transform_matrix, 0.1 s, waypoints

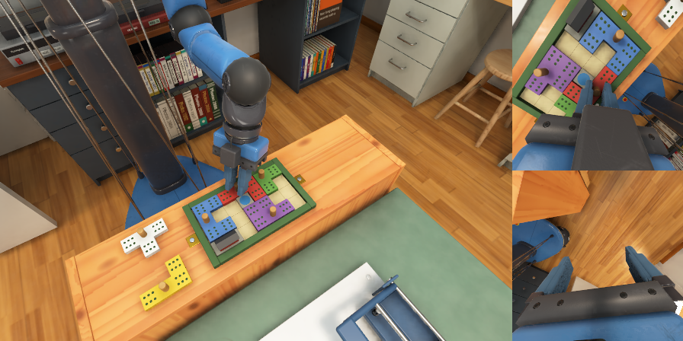R 513 -426 82, 1 0 -100, 71 -71 1, 94. L 501 113 33, 15 -29 -95, -88 -48 0, 20. Base. Camera 807 -5 530, -51 28 -81, 53 84 -5
right matrix: 0.707 0.708 0.014 0.513 0.708 -0.707 0.001 -0.426 0.010 0.009 -1.000 0.082; gripper: 0.094
left matrix: 0.453 -0.878 0.154 0.501 -0.830 -0.478 -0.285 0.113 0.324 0.001 -0.946 0.033; gripper: 0.020
base: 0.000 0.000 0.000

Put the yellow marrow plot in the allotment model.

right matrix: 0.707 0.708 0.014 0.512 0.708 -0.707 0.001 -0.426 0.010 0.009 -1.000 0.082
left matrix: 0.453 -0.878 0.155 0.503 -0.831 -0.479 -0.284 0.109 0.323 0.000 -0.946 0.057
